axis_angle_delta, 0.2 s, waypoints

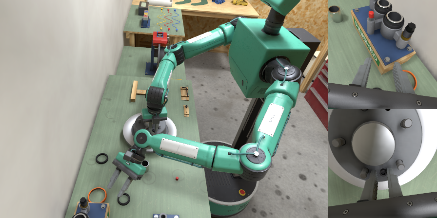R 589 181 107, 0 0 -100, -100 -10 0, 18. L 763 509 153, 54 54 -65, 71 -70 0, 41. Base. Camera 716 949 942, -16 -73 -67, -99 14 8

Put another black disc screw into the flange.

right position: -0.4 -0.4 2.0; rotation: -0.01 -0.10 0.99 3.1; gripper: 2.6
left position: 0.0 0.0 0.0
base: 0.0 0.0 0.0
